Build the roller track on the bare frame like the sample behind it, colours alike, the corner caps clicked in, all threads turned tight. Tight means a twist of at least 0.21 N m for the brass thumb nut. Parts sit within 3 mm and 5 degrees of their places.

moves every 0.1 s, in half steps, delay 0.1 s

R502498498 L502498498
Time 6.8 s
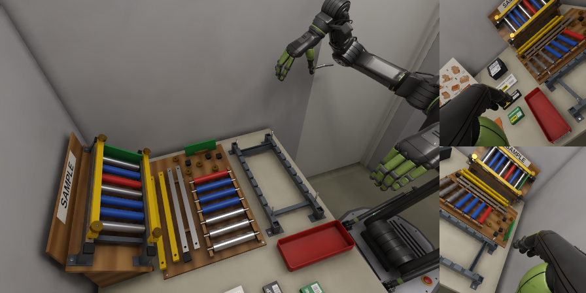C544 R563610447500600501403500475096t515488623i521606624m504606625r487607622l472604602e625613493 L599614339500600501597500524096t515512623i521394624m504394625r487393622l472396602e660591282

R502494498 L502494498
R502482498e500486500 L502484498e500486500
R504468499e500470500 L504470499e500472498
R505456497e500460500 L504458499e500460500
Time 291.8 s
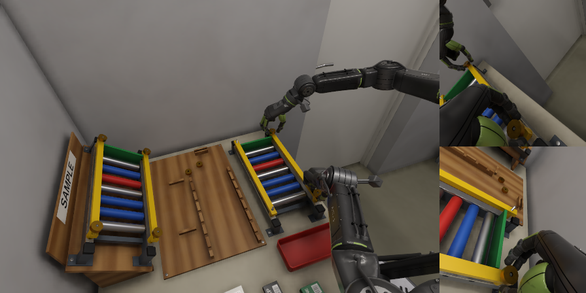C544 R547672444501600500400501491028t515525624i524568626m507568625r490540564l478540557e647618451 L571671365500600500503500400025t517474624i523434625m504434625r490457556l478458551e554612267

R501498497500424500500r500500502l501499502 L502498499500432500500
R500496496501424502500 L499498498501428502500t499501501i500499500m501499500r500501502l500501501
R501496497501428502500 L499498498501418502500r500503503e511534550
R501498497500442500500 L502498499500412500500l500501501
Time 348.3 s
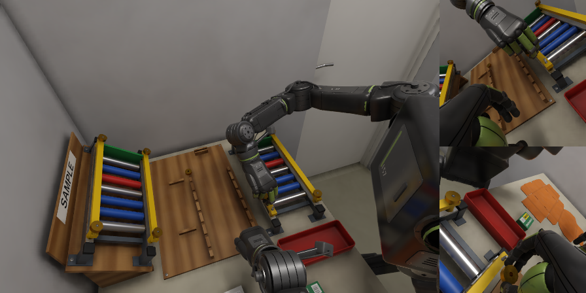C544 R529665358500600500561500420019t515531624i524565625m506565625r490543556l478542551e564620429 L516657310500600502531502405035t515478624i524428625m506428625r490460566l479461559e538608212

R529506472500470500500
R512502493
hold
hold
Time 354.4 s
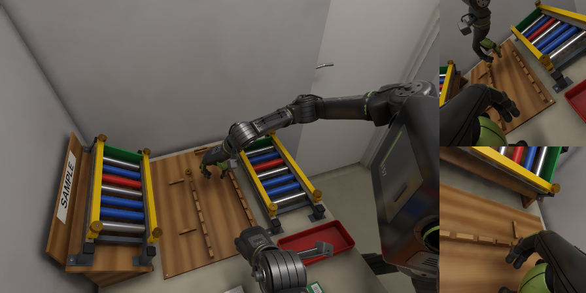C544 R485673389502600500402502521034t515523624i524572625m506572625r490540566l479539559e572634429 L516657310500600502531502405035t515478624i524428625m506428625r490460566l479461559e538609212

R422512560e468482477
R423512558e463482470
R423514558502500504500e457480462
R431524552
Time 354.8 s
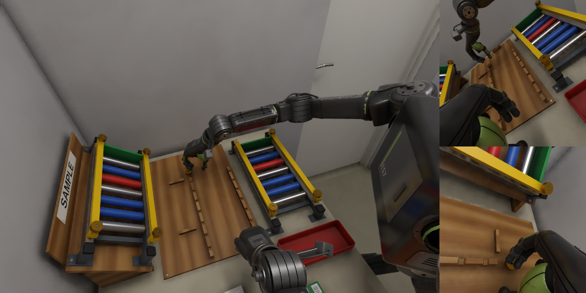C544 R467676402502600500402502521034t515523624i524572625m506572625r490540566l479539559e564630424 L516657310500600502531502405035t515478624i524428625m506428625r490460566l479461559e538608212

R451542537
R474548520
R492528508
R501508502
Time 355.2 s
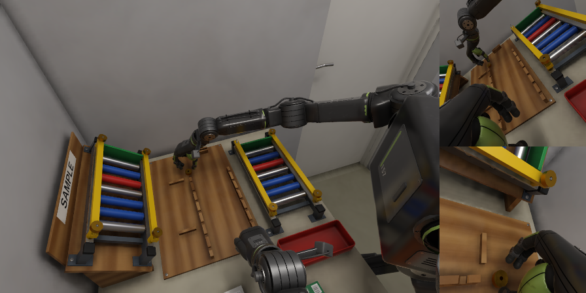C544 R458685409501600500402501521034t515523624i524572625m506572625r490540566l479539559e557628415 L516657310500600502531502405035t515478624i524428625m506428625r490460566l479461559e538608212

hold
hold
R502514499
R502528499
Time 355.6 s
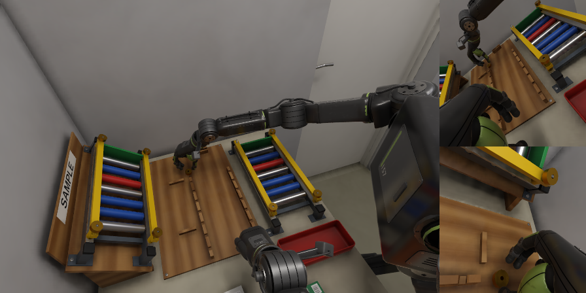C544 R457685409501600500402501521034t515523624i524572625m506572625r490540566l479539559e557629415 L516657310500600502531502405035t515478624i524428625m506428625r490460566l479461559e538608212

R504530498
R504524500
R505514502
hold
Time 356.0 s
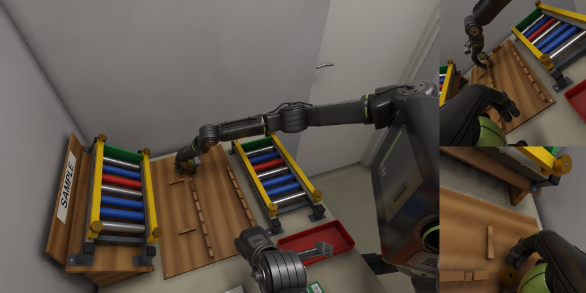C544 R457691409501600500402501521034t515523624i524572625m506572625r490540566l479539559e557631412 L516657310500600502531502405035t515478624i524428625m506428625r490460566l479461559e538608212

R502496499499500503500
hold
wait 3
R503496503
hold
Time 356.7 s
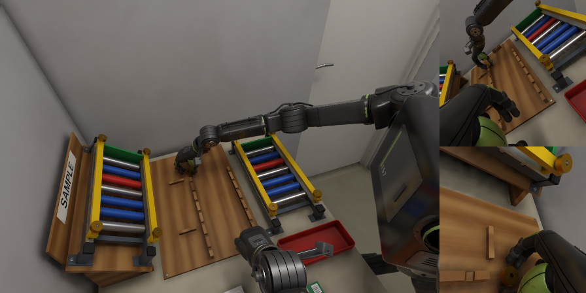C544 R457692409500600500402500521034t515523624i524572625m506572625r490540566l479539559e557631412 L516657310500600502531502405035t515478624i524428625m506428625r490460566l479461559e538608212

hold
hold
Rt500510500i500489500m500489500
Rt501504500i499498500m500498500l500501500
Rt500502501i500497500m500497500
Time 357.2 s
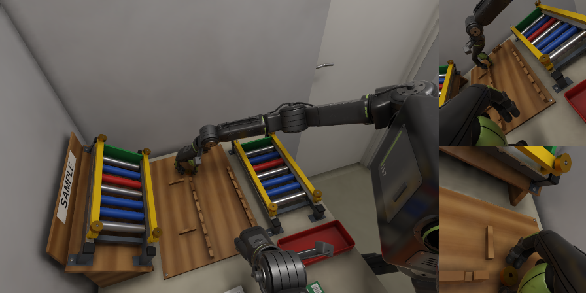C544 R457692409500600500402500521030t515524624i524570625m506570625r490540566l479539559e557631412 L516657310500600502531502405035t515478624i524428625m506428625r490460566l479461559e538608212

Rt500499500i500499500m500499500
Rt501508498i499493499m500493498r500500499l501500499
Rt501516496i499490498m500490497r500500497l501500497
Rt500501500i500499500m500499500r500500501l501500500
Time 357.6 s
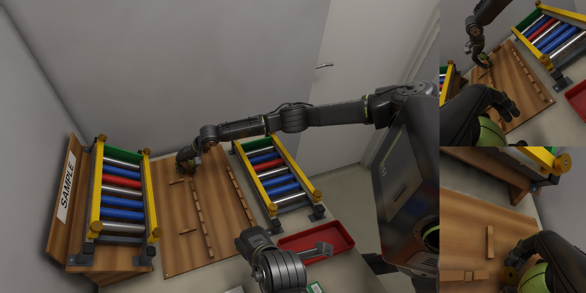C544 R457692409500600500402500521022t515528624i524565625m506565625r490540566l478539559e557631412 L516657310500600502531502405035t515478624i524428625m506428625r490460566l479461559e538608212

Rt500508498i500496499m500497499r500501500
Rt501516496i499493498m499494498r500501498l500500498
Rt502521493i498490497m499491496r500500497
R508484503500498500500t502519494r500500497
